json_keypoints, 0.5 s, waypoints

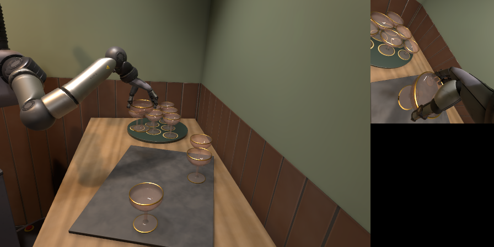R 314 -506 238, -1 1 -100, 88 -47 -1, 81, tips 12 -10 103, 18 88 104, 3 85 105, -11 84 102. Base. Camera -300 -1131 525, 77 52 -37, 59 -80 8
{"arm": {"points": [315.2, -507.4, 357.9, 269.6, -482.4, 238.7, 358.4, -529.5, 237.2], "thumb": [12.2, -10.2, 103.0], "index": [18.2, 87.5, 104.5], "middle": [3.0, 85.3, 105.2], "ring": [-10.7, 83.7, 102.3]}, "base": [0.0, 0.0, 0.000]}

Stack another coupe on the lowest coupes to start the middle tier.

{"arm": {"points": [511.1, -404.0, 368.5, 476.6, -373.4, 249.1, 544.6, -430.8, 247.9], "thumb": [8.1, 12.4, 105.0], "index": [16.7, 71.1, 108.1], "middle": [4.3, 69.6, 105.2], "ring": [-9.4, 75.8, 103.2]}, "base": [0.1, 0.0, 0.000]}
